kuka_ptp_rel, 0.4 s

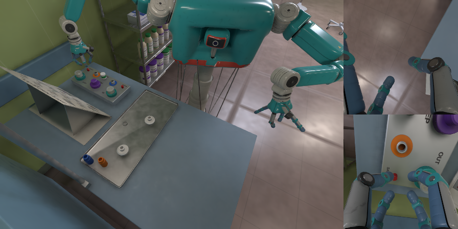R joints 55 130 -121 95 132 -38 8, 51 -721 965, 1 -1 -100, 49 -87 1, 34, tips 0 -24 123, 24 0 123, 0 24 123, -24 0 123. L joints 58 56 -62 124 -124 103 25, 418 273 994, 27 28 -92, 66 -75 -4, 36, tips 0 25 124, 96 0 108, 0 -24 123, -96 0 108. Torso joints 534. Base. Camera 841 -187 1578, -59 0 -81, -5 100 3

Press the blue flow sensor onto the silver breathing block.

R: PTP_REL {A1 -4.49, A2 6.18, A3 17.75, A4 11.01, A5 -8.97, A6 -8.33, A7 9.13}
R: GRIP(36.3)
L: PTP_REL {A1 0.01, A2 -0.01, A3 0.00, A4 0.05, A5 0.01, A6 0.04, A7 0.05}
L: GRIP(36.2)
